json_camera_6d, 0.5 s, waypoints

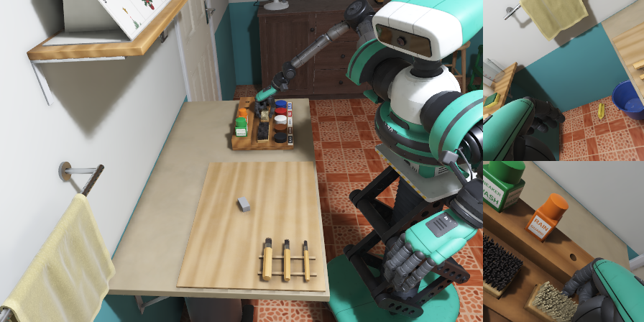R 101 -198 1678, 8 80 59, -99 0 13, 17, tips 16 25 124, 17 68 125, 6 45 63, -10 43 56, -22 42 51. L 319 195 712, 8 81 58, 97 -20 15, 85, tips 15 3 125, 21 -97 125, 4 -97 125, -12 -97 122, -28 -98 106. Base. Camera 857, -8 -81 -58
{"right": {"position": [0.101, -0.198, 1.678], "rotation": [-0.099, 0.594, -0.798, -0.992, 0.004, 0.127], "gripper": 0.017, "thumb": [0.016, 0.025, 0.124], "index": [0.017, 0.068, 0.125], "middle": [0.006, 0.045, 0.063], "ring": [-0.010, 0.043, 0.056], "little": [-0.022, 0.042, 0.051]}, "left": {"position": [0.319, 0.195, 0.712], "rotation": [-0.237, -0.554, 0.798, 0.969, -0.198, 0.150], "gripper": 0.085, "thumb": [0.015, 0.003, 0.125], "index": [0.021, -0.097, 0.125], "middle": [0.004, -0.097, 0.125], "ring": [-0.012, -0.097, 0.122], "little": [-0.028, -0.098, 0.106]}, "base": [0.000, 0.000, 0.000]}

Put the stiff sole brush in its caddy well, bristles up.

{"right": {"position": [0.101, -0.196, 1.682], "rotation": [-0.100, 0.593, -0.799, -0.991, 0.011, 0.132], "gripper": 0.023, "thumb": [0.016, 0.019, 0.124], "index": [0.017, 0.073, 0.125], "middle": [0.006, 0.045, 0.064], "ring": [-0.010, 0.043, 0.056], "little": [-0.021, 0.041, 0.051]}, "left": {"position": [0.318, 0.194, 0.712], "rotation": [-0.237, -0.553, 0.799, 0.969, -0.199, 0.150], "gripper": 0.085, "thumb": [0.015, 0.003, 0.125], "index": [0.021, -0.097, 0.126], "middle": [0.004, -0.097, 0.125], "ring": [-0.012, -0.097, 0.122], "little": [-0.028, -0.098, 0.106]}, "base": [0.000, 0.000, 0.000]}
